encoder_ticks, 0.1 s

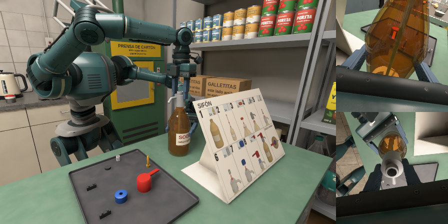R joints 123 1 -123 59 -45 84 155, 532 -7 250, -1 1 -100, 95 -32 -1, 43. L joints 77 33 -101 76 -6 40 -104, 532 -12 98, 4 -97 -25, -100 -4 -1, 92. Torso joints 393. Base. Camera 783 -618 382, -43 86 -29, 89 45 1
3445,2054,654,2721,1535,3002,3808,43,2924,2418,903,2918,1976,2500,865,92,393,0,0,2048

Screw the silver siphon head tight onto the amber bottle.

3454,2053,637,2731,1551,2990,3925,54,2923,2419,904,2919,1977,2500,864,82,392,0,0,2048
